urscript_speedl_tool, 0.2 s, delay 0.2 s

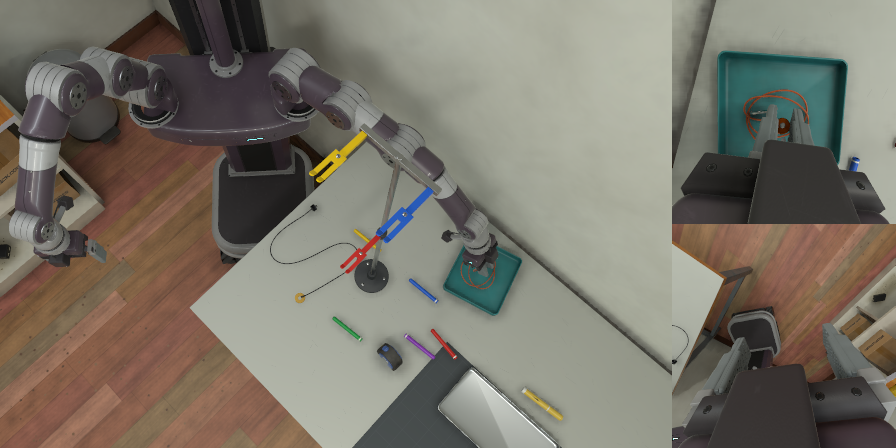R -602 1284 372, 0 100 0, -100 0 -5, 94. L 421 1541 415, 35 89 -27, -60 -1 -80, 18. Base. Camera 1605, 0 94 33, 100 0 0

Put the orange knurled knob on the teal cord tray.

speedl(in_tool([0.000, 0.000, 0.000, 0.00, 0.00, 0.00]), a=5) # right
rq_move(0) # right
speedl(in_tool([-0.024, 0.034, 0.049, 0.00, 0.00, 0.00]), a=5) # left
rq_move(255) # left
set_base([0.000, 0.000, 0.00])
